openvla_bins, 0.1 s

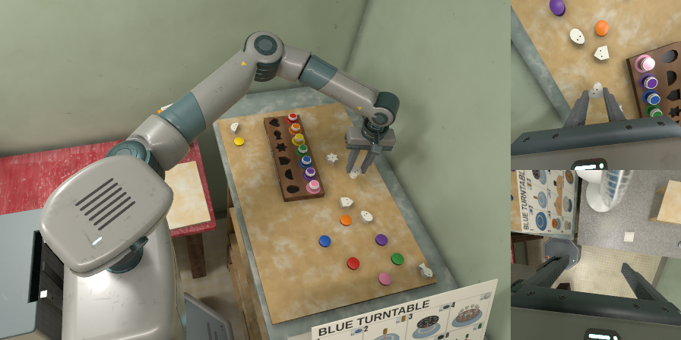R 183 447 369, -7 58 81, 24 80 -56, 128. L 314 -5 1202, -6 58 81, -100 -4 -4, 35. Base. Camera 1888, 6 -59 -81

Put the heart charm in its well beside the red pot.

128 128 128 128 128 128 255 112 115 135 128 116 115 58 128 128 128
